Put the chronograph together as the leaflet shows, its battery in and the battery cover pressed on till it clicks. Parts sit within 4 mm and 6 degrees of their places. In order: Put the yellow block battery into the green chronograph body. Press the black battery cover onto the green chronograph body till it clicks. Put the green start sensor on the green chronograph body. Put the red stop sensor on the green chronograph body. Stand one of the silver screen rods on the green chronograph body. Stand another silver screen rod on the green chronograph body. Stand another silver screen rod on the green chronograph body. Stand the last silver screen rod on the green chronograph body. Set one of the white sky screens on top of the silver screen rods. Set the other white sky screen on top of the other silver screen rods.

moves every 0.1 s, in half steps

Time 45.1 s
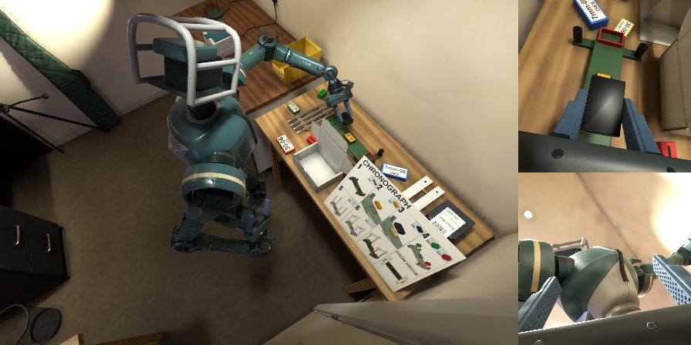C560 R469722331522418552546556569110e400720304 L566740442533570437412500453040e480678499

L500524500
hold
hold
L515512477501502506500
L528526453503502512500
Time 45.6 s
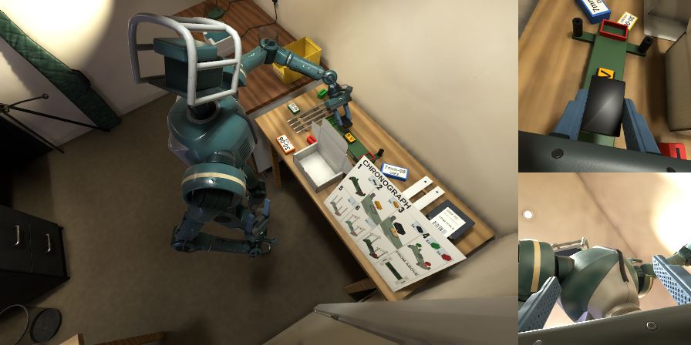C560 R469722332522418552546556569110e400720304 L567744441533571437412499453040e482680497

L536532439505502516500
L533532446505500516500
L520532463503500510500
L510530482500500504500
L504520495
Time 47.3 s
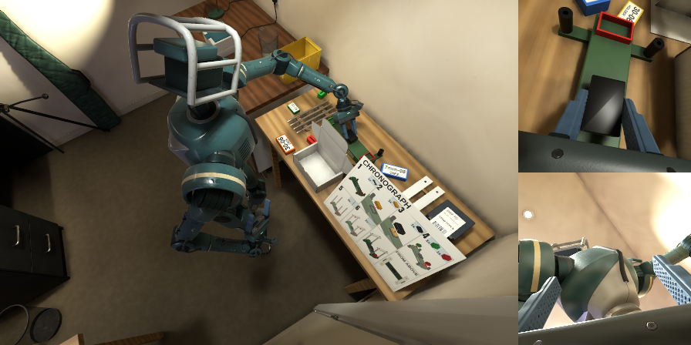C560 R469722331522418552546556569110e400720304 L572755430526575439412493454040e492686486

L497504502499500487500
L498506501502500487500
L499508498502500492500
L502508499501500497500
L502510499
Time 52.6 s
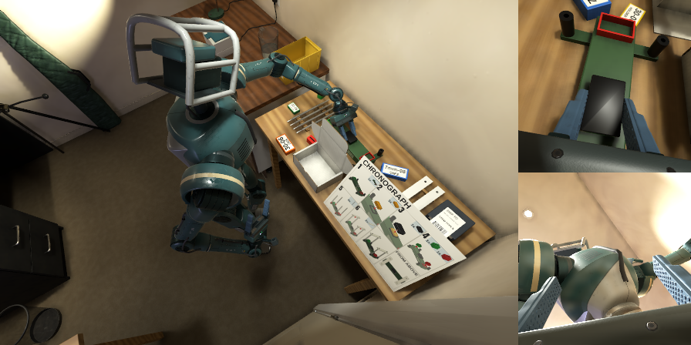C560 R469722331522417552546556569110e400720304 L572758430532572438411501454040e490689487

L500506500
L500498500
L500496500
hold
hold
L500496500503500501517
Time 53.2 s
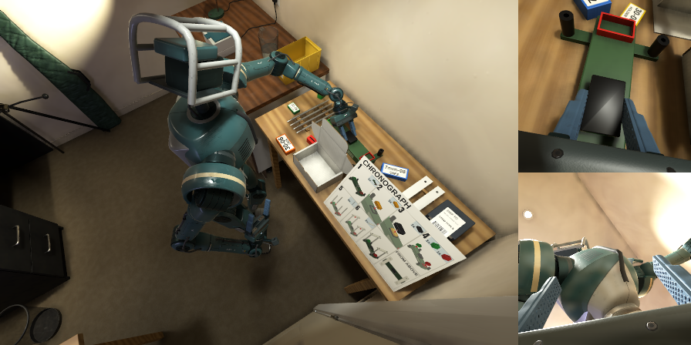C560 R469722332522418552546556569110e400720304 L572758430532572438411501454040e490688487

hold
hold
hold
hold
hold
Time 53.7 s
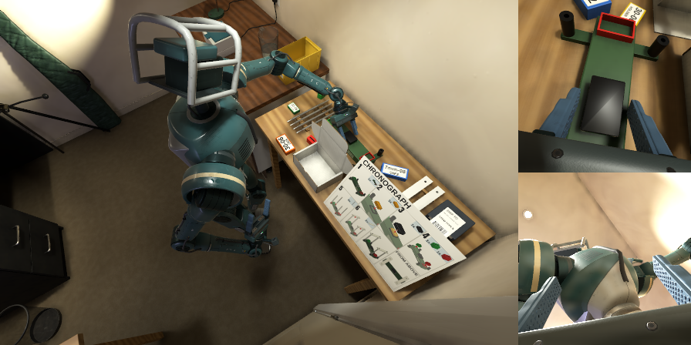C560 R469722331522418552546556569110e400720304 L572757430532572439411501454057e490687488

L499484503498500501500
L495464508
L489442520497498499500
L477436532500492500500
L467456535503480501500
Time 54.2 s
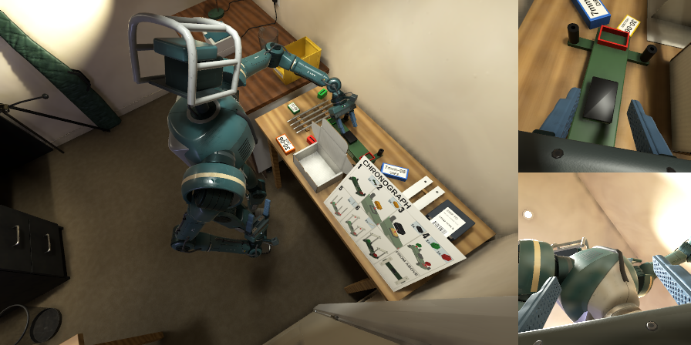C560 R469722332522418552546556569110e400720304 L569745435535572440413501450057e486682494

L461484532503470501500
L461502532501464502500
L466504534502462503500
L470506536500462504500
L473504537500462504500
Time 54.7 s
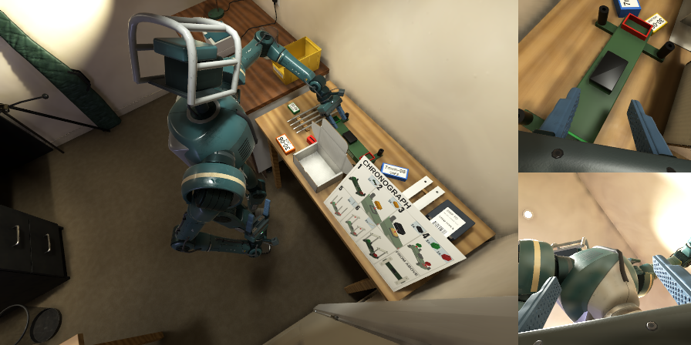C560 R469722331522417552546556569110e400720304 L560745444551574456434500425057e475673503

L476504542500462504500
L481504543502462503500
L484504547503460505500
L485504549501460506500
L486504550501462506500
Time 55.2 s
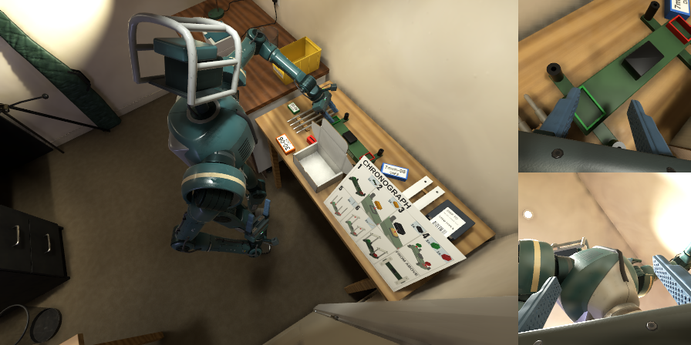C560 R469722331522418552546556569110e400720304 L556746454559577474460500408057e467672507

L486504550501462506500
L487502552501462506500
L488502554501462506500
L486502555500462507500
L487504556500462507500e491488505
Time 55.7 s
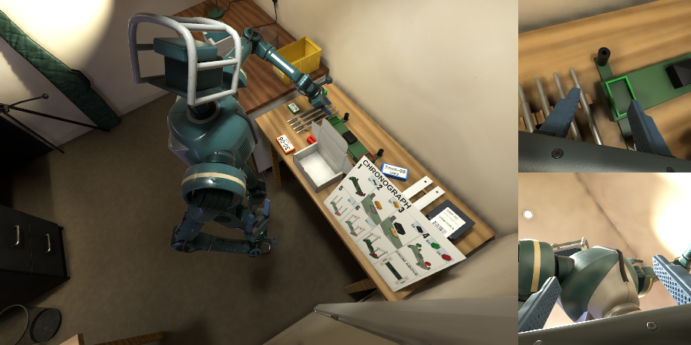C560 R469722331522418552546556569110e400720304 L551747469560580498497499400057e462672508

L486504555500462507500
L487502556499462510500
L485502558499462510500
L485502558499462510500
L482504557496464509500
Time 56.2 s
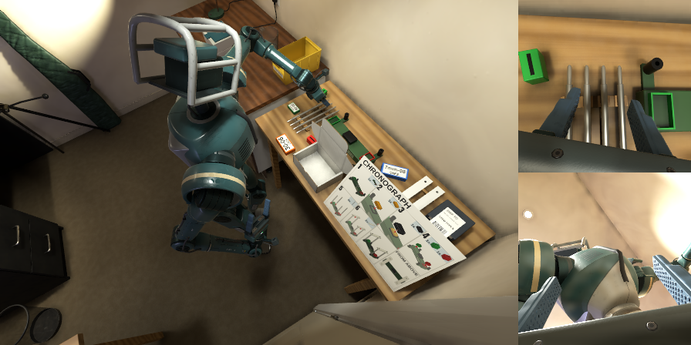C560 R469722331522418552546556569110e400720304 L548747484550585516531499405057e460670509

L480504556494464510500
L479502559495464512500
L478500557495464512500
L476502558493464511500
L474502555493466511500
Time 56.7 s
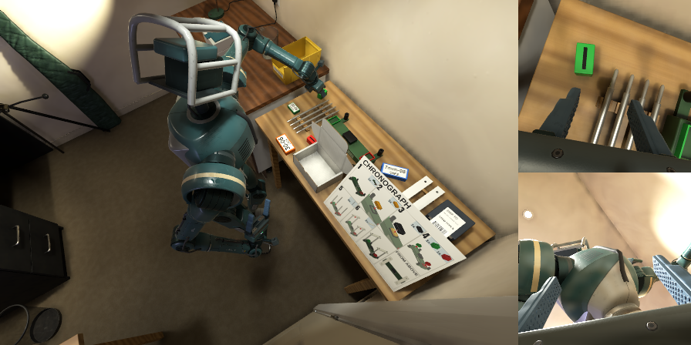C560 R469722331522418552546556569110e400720304 L542748499535590525560499420057e458669510

L478502545492472510500
L482500536495478508500
L489500520498486504500
hold
hold
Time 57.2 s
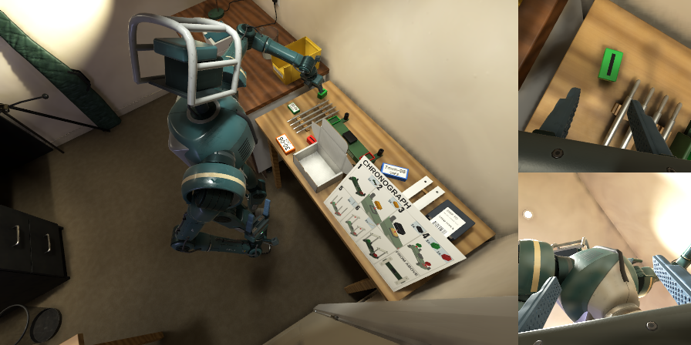C560 R469722331522418552546556569110e400720304 L538748506527593526571499430057e457668510

hold
L518516515501502502488
L535534528499504503500
L548550539499506503500
L549556541500506500500
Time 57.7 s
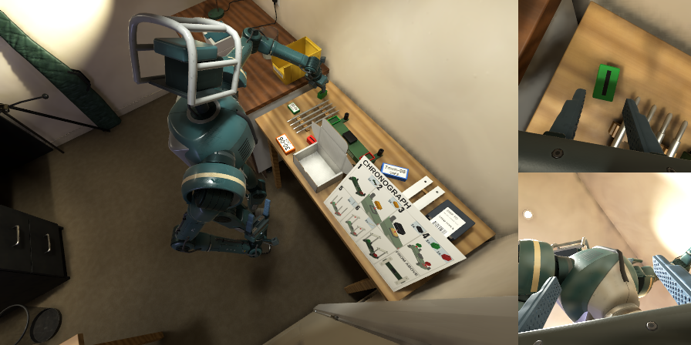C560 R469722332522418552546556569110e400720304 L546755512526593525569500427045e463671508

L534556531
L516550516
L506536506
L503524501e510504494
hold
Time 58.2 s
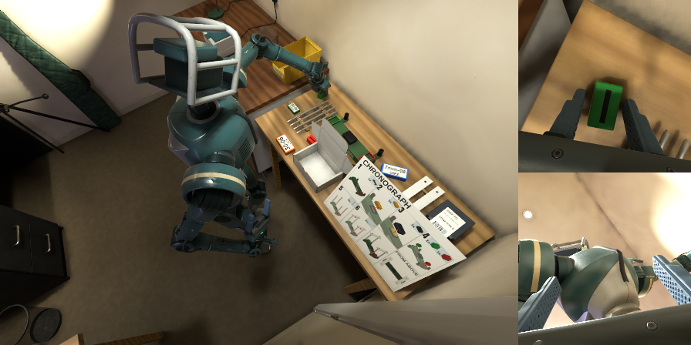C560 R469722331522418552546556569110e400720304 L549766515527593525568500427045e469677505

L502502499
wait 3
L500500500500500500460
L500500500500500500460
L500500500500500500460
L500500500500500500464
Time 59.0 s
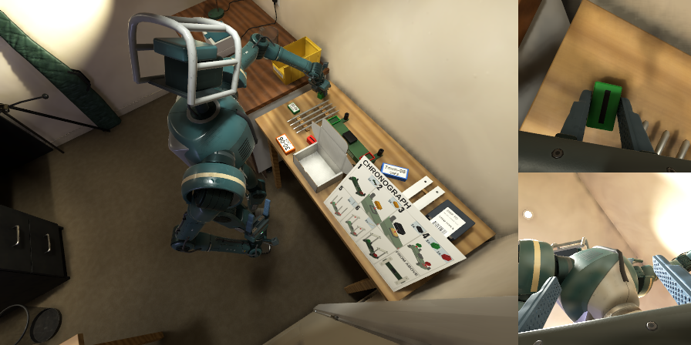C560 R469722331522418552546556569110e400720304 L549766515527593525568500427030e470677504

hold
hold
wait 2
L500482500
L499464498
L500444484500502500500
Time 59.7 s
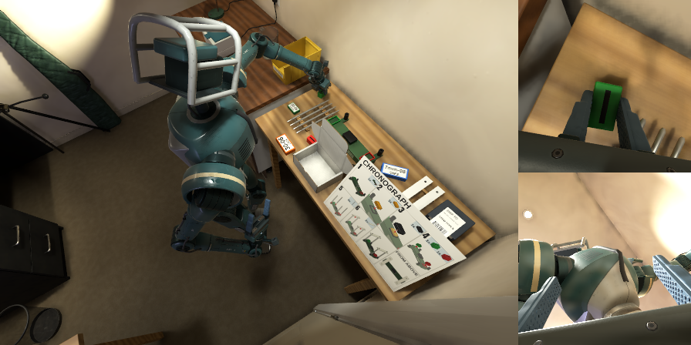C560 R469722332522418552546556569110e400720304 L549762515527593525568500427029e469675505

L500436461500506500500
L498442429498510501500
L494452404497512499500
L492462388499514498500
L490468388500516500500
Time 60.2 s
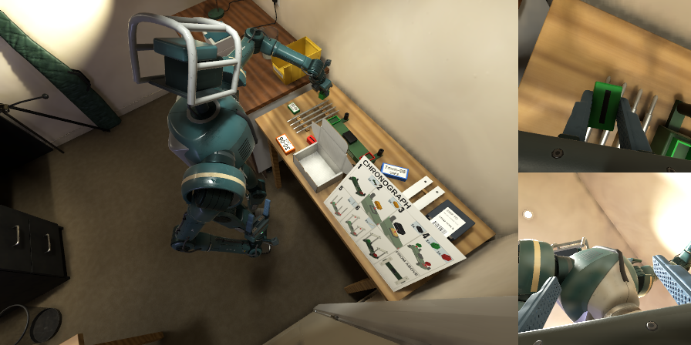C560 R469722331522417552546556569110e400720304 L548748495530593522561499421029e466671507

L490474388501518502500
L490478388501516502500e530506487
L494486383500516500500e541506483
L495494385500514500500
L499500401500512500500
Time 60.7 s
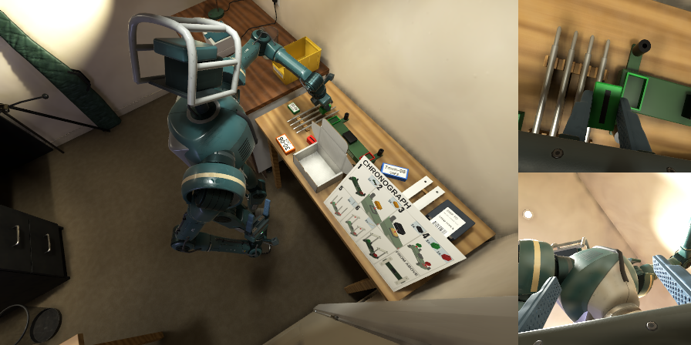C560 R469722332522417552546556569110e400720304 L546743465533593519549500413029e474673503

L502504425501508502500
L502504460
L501502486498502501500
hold
hold
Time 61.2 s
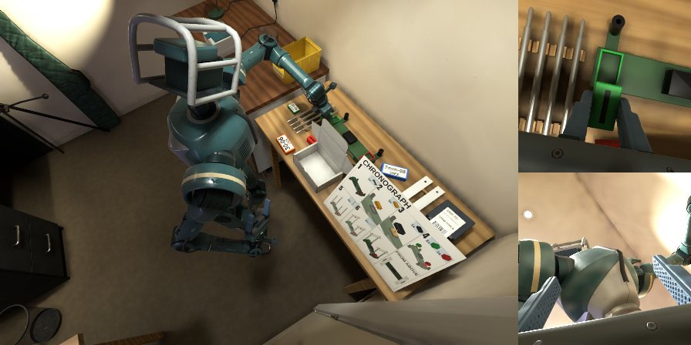C560 R469722332522418552546556569110e400720304 L547744455533593517546500411029e480676500

L521508508505500509500
L542516517511500514500
L554520521513500518500
L549522520513500518500
L530522512507500512500
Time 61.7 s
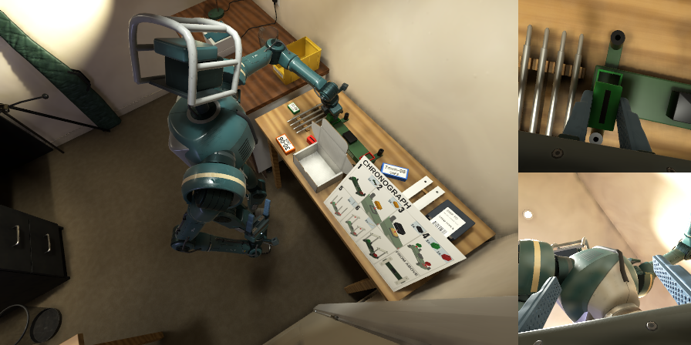C560 R469722331522418552546556569110e400720304 L556748459521595525545513412029e489678493

L513522506503500505500
L502516503
hold
hold
hold
L499498498
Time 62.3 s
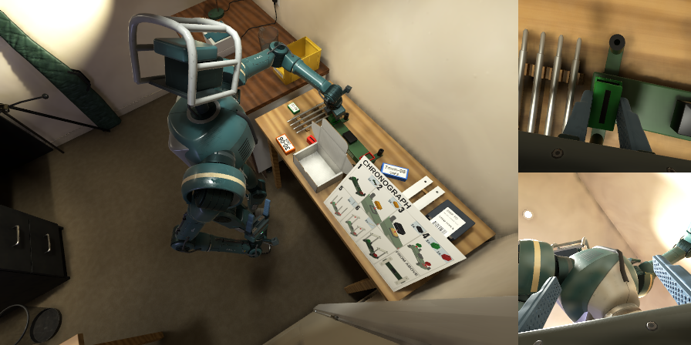C560 R469722331522418552546556569110e400720304 L558751460519595526545515412029e491679491

hold
L502504499
L502510499
L503510498
L508504498499500498500
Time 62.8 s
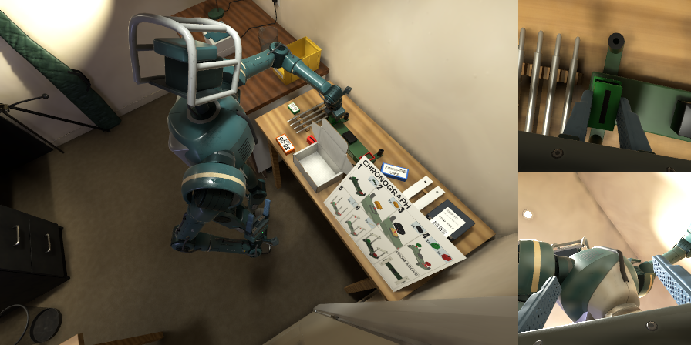C560 R469722332522418552546556569110e400720304 L558752459519595526545515412029e491680490

L506502499495500491500
L500502500490500483500
L497504499488500479500
L497506499488500479500
L497508499
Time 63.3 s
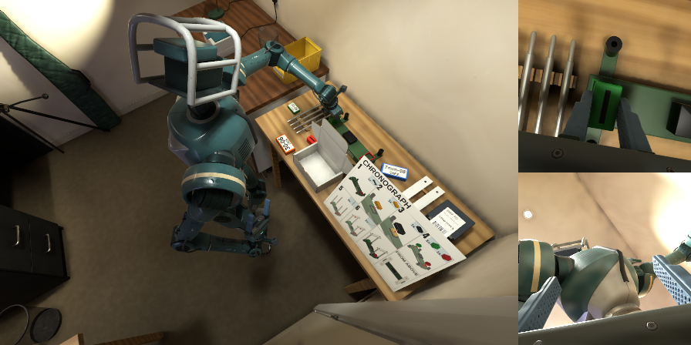C560 R469722332522418552546556569110e400720304 L558753460532593519546503411029e485680495

L499508498497500495500
L499508498
hold
L499506498498500501500
hold
hold
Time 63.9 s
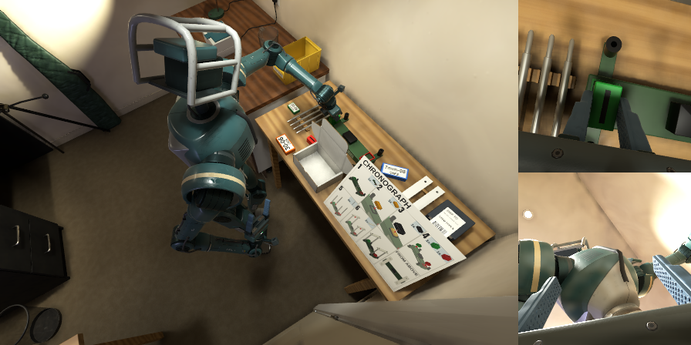C560 R469722331522418552546556569110e400720304 L558754460534592518546500411029e484680496

L499512498
L497518499
L497522499
L499524498
L499528498
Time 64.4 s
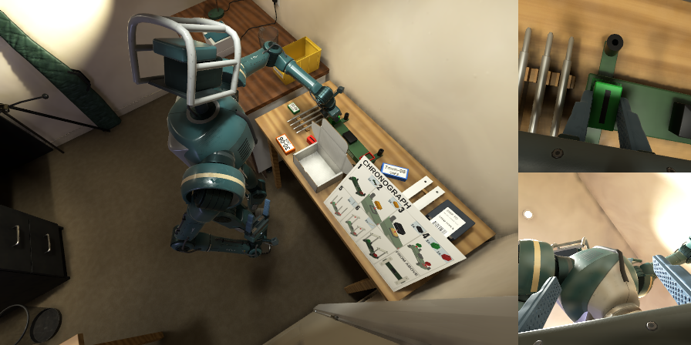C560 R469722331522417552546556569110e400720304 L558756460534592518546500411029e484681495

L499528498
hold
hold
L497518499
L497510499
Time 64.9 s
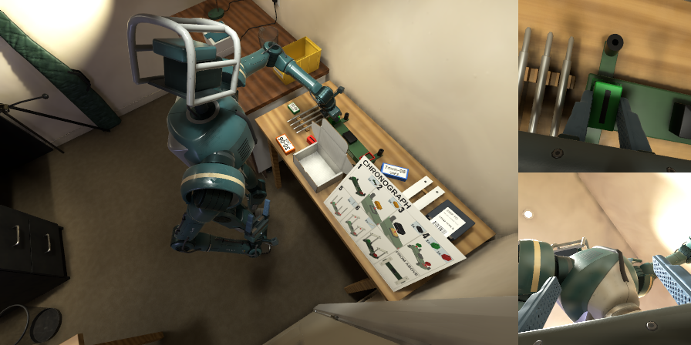C560 R469722331522417552546556569110e400720304 L558756460534592518546500411029e484682495

L499506498
L499504498
L499502498
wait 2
L499502498499500503517
hold
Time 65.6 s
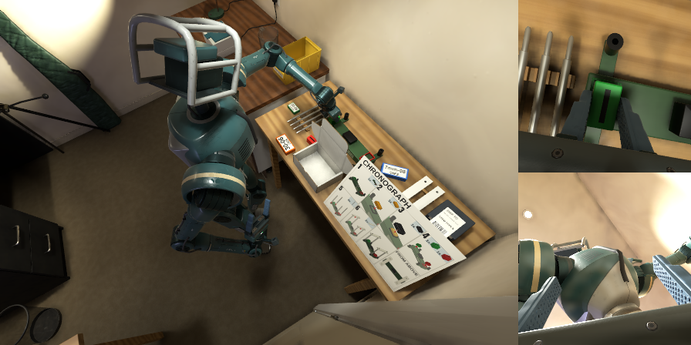C560 R469722331522418552546556569110e400720304 L558756460533593518546500411036e484681495

hold
hold
hold
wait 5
L498502501
hold
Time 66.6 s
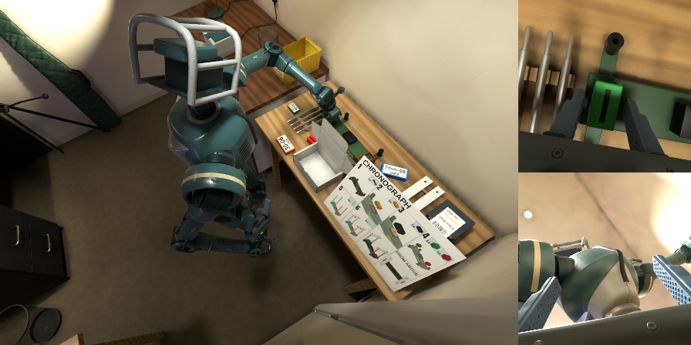C560 R469722331522418552546556569110e400720304 L558756460533593518546500411046e484681495

hold
hold
L497482499501500497519e499486505
L494462497
L486440492501502497500
L477430488500506500500
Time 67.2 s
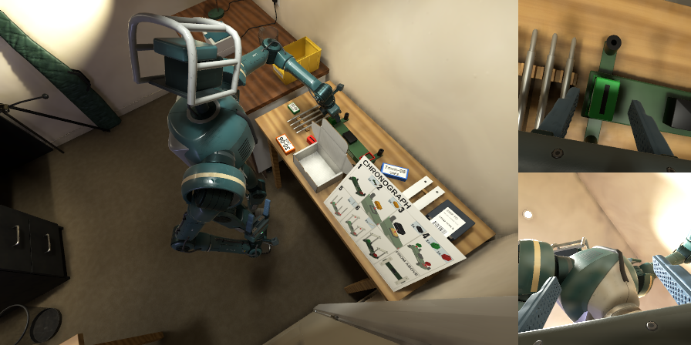C560 R469722331522418552546556569110e400720304 L556749459535592518546500411063e483678497

L477440493501518497500
L483460498501530495500
L488476503501538495500
L490482503501540495500
L492488502500540496500
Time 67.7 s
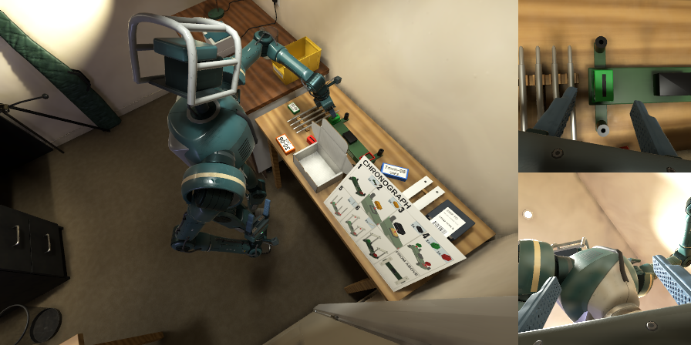C560 R469722332522418552546556569110e400720304 L552738458542591509521500402065e475673503

L493492500500538496500
L495494499500538496500
L495494496500540496500
L495494496499540494500
L497496495499538494500
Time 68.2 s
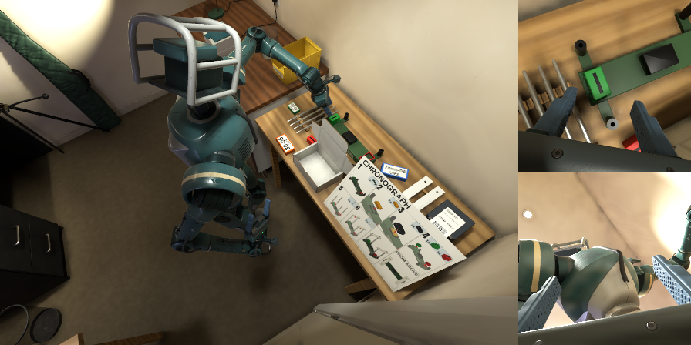C560 R469722331522418552546556569110e400720304 L550736458546589492485499401065e468670507

L496498493499538494500
L496500493500538496500
L498502492498540497500
L498502489497540495500
L498504489497538495500
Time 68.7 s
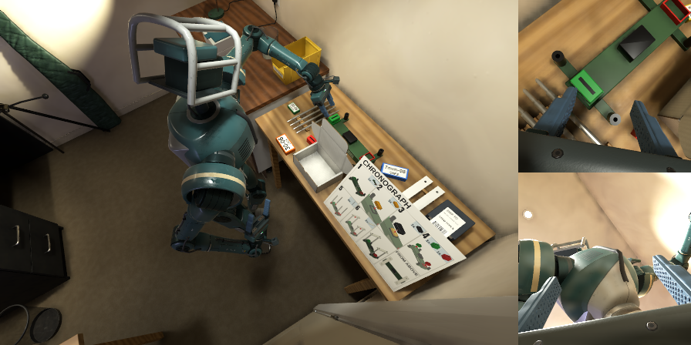C560 R469722331522418552546556569110e400720304 L549737456543586475452499412065e464669508

L497504488497538495500e498496501
L497504488497540495500e504494500
L497504488497540495500
L496506489497540495500
L496506489495540496500
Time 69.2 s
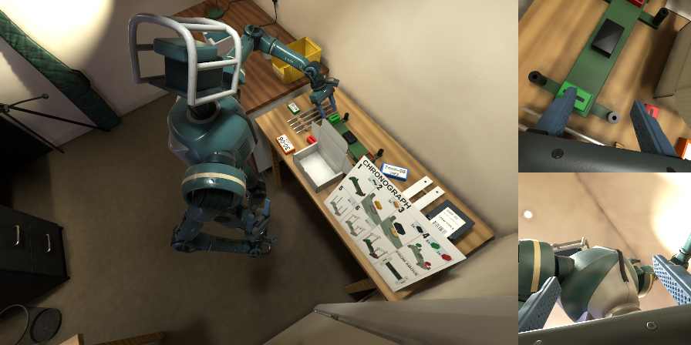C560 R469722332522417552546556569110e400720304 L548738453535584458425499434065e465669508

L495508487496540498500
L496508486496540498500
L495510487496538498500
L495510487496538498500
L495510487495540496500
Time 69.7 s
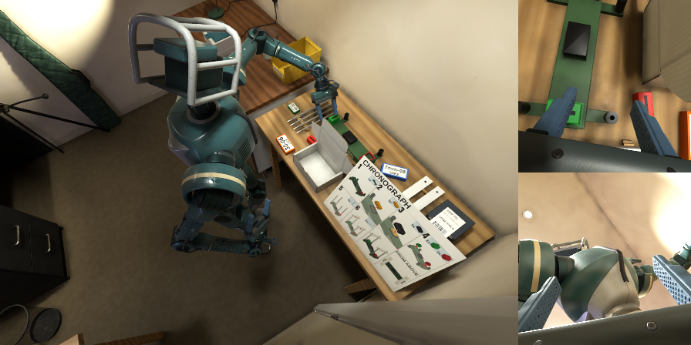C560 R469722332522418552546556569110e400720304 L547740449520581445407498464065e470672505

L495510487495540499500
L495510487495538499500
L493510488496538498500
L491510489496540498500
L491510489495540499500
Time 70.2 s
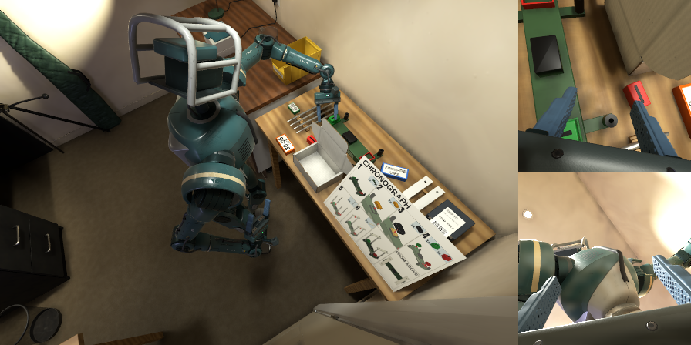C560 R469722331522418552546556569110e400720304 L545743446500578438400499499065e477677501

L491510489496538500500
L489510490496538500500
L490508492496540500500
L490508492496540500500
L489508493497538502500
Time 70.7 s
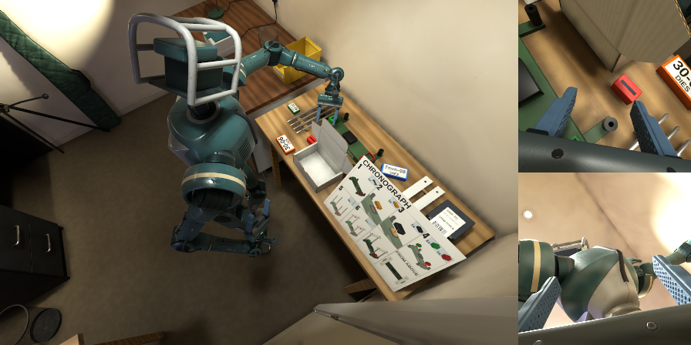C560 R469722331522418552546556569110e400720304 L543745443477575438406500535065e486681494

L487508494497538502500
L487506494497538502500
L485506495495538503500
L485504497497538502500
L485504497497538502500
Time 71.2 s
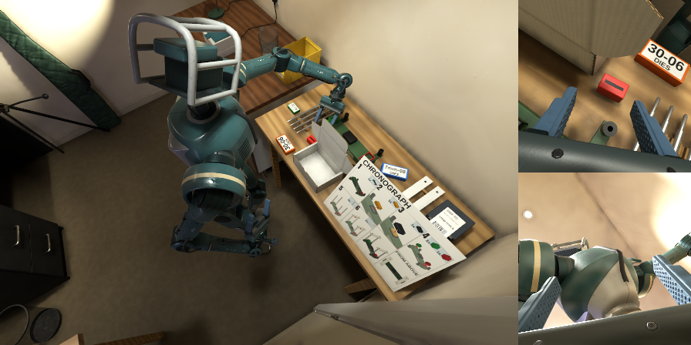C560 R469722331522418552546556569110e400720304 L539746442455572447424499565065e494683486

L487504498497534502500
L490504499497526502500e519498477
L495500499498514501500e512494488
hold
hold
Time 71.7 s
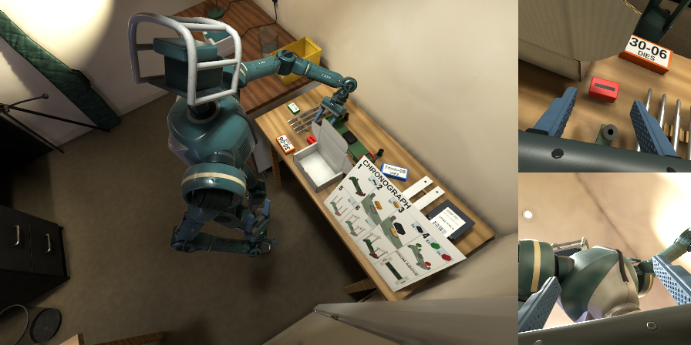C560 R469722331522418552546556569110e400720304 L537747442445570455437500578065e499683481

hold
L484518489502502499496
L466536478502506499500
L455552471501508502500
L457558470500508500500
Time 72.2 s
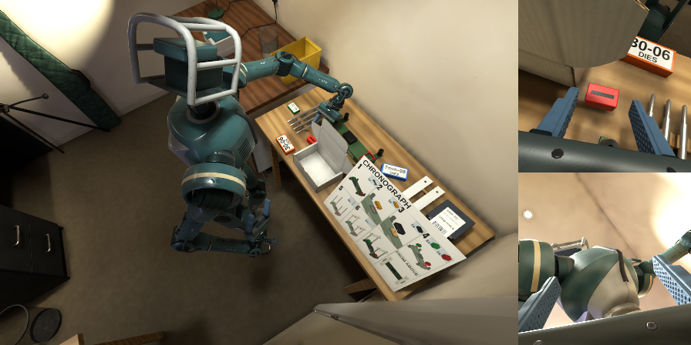C560 R469722331522418552546556569110e400720304 L531753438443571458440500580061e497686482

L468558477
L483548487500502500500
L495534496
L500522500
L500512500
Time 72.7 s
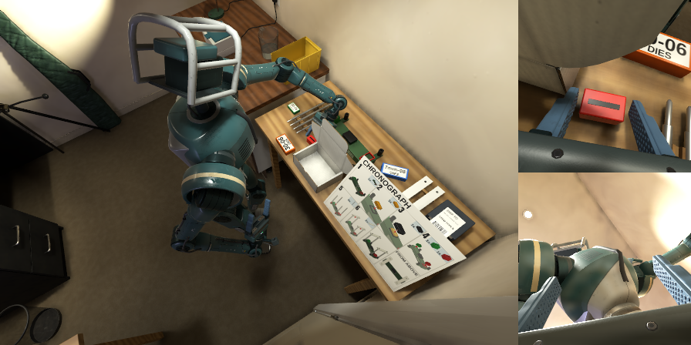C560 R469722331522418552546556569110e400720304 L527764435442570459442500582061e496691479

hold
L500500500
hold
L500500500500500500460
L500500500500500500460
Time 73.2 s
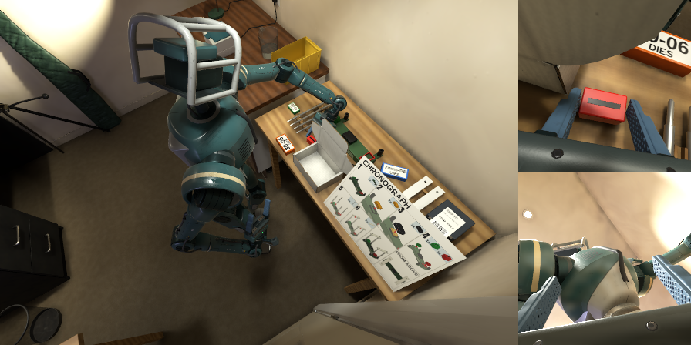C560 R469722331522418552546556569110e400720304 L527765435442571459442500582050e496691479

L500500500500500500460
L500500500500500500490
L500500500500500500490
L500500500500500500490
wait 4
E492500
E469500
E436500
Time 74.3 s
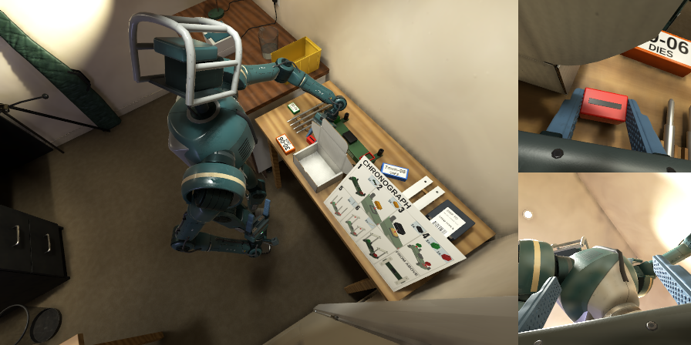C560 R469722331522418552546556569110e400720304 L527765435442571459442500582049e496691479

E403500
E382500
E379500
E395500
E426500
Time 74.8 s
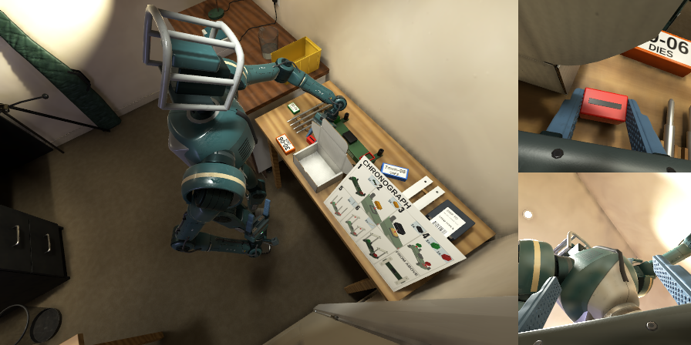C560 R469722331522418552546556569110e400720304 L527765435442571459442500582049e496691479

hold
hold
hold
hold
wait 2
L500496500
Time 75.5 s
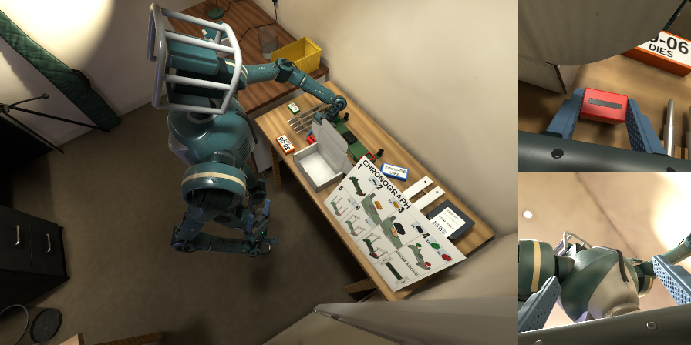C560 R469722331522418552546556569110e400720304 L527765435442571459442500582049e496691479

L500482500
L503464499
L508444496500492500500
L516430490500482500500
L528434486500472500500
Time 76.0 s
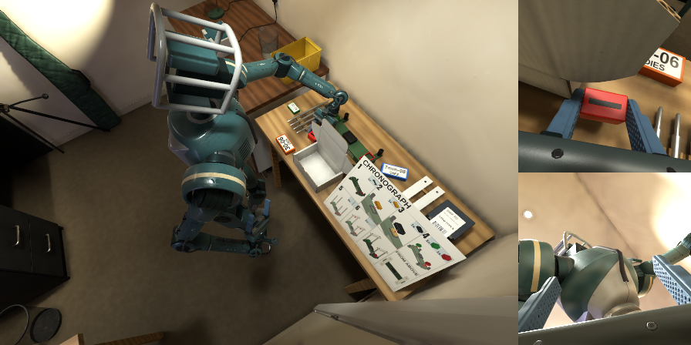C560 R469722331522418552546556569110e400720304 L529754434445571456437500578049e494686484

L533446481499464502500
L538452481499460502500
L538452481500460500500
L540456481498462499500
L542460480498462499500e496482513
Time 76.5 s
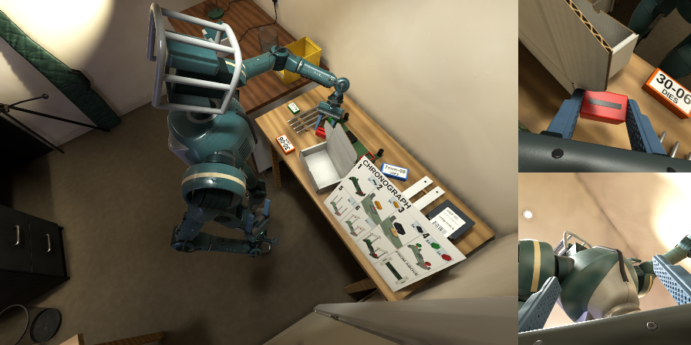C560 R469722331522418552546556569110e400720304 L538741429463571440415500552049e492682489

L549474478499462502500
L554486475500462500500
L559496475498462499500
L559498475498460499500
L560500475500460500500
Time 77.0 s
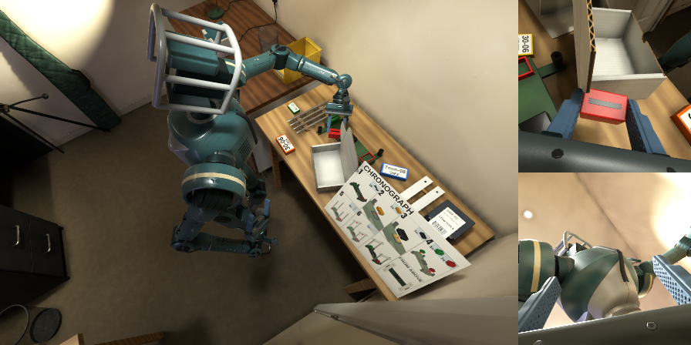C560 R469722332522418552546556569110e400720304 L552738423485570430402499520049e493681488

L560500475500462500500
L560500475500462500500
L560500475500460500500
L560504477501460498500
L558510477499462497500
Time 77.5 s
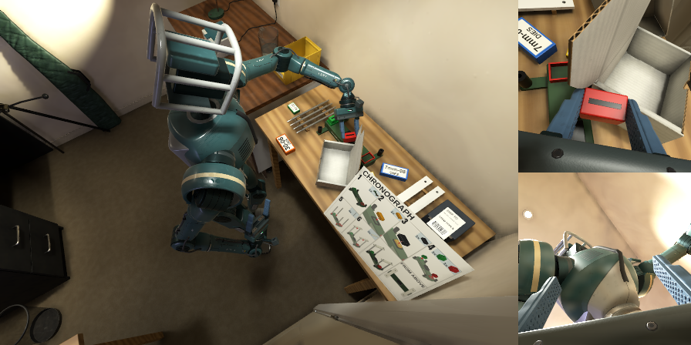C560 R469722332522418552546556569110e400720304 L568738416511571430401499484049e496682485

L557516478498462499500
L555520480500462500500
L548518482500466500500
L536512486500474500500
L519508493500486500500
